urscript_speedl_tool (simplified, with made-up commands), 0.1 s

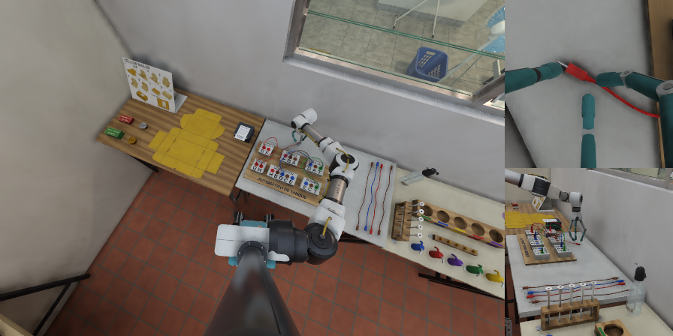R 325 1115 632, 4 100 1, -91 4 -41, 34, tips 0 -40 200, 14 8 199, -13 7 200. Base. Camera 1157, 0 93 36, 100 0 0

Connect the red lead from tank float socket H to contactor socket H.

speedl(in_tool([0.001, -0.005, 0.027, 0.00, 0.00, 0.00]), a=5)
rq_move(205)
set_thumb([0.000, 0.000, 0.000])
set_index([0.000, 0.000, 0.000])
set_middle([0.000, 0.000, 0.000])
set_base([0.000, 0.000, 0.00])
